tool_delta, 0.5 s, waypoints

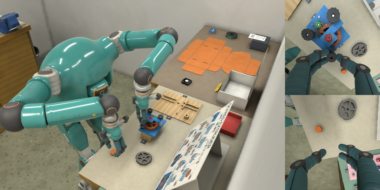R -112 805 639, -1 100 1, 75 2 -66, 29, tips 0 -24 145, 12 22 146, -12 23 146. L 3 811 814, 0 100 1, 22 1 -98, 16, tips 0 17 146, 12 -15 147, -12 -17 147. Base. Camera 1783, 0 64 77, 100 -1 0

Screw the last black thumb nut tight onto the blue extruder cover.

R500500499500500500501t500501500i500500500m500500500 L497499500500501618485t500483493i500512496m500515494 B500499500
